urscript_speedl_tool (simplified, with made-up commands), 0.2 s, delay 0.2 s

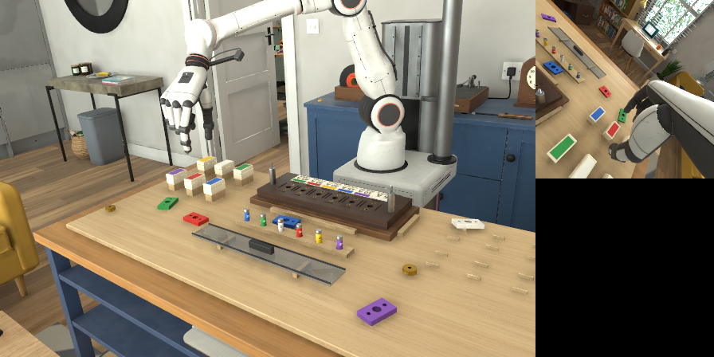R -216 356 1204, 1 100 1, -41 2 -91, 55, tips 22 14 177, 22 118 178, 9 62 106, -14 57 94, -30 55 84. Base. Camera 1358, -3 37 93, 100 7 0

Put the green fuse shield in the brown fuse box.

speedl(in_tool([-0.080, 0.174, 0.119, 0.02, 0.03, -0.27]), a=5)
rq_move(154)
set_thumb([0.000, 0.000, 0.000])
set_index([0.000, 0.000, 0.000])
set_middle([0.000, 0.000, -0.006])
set_ring([0.000, 0.000, 0.000])
set_little([0.000, 0.000, 0.000])
set_base([0.000, 0.000, 0.00])
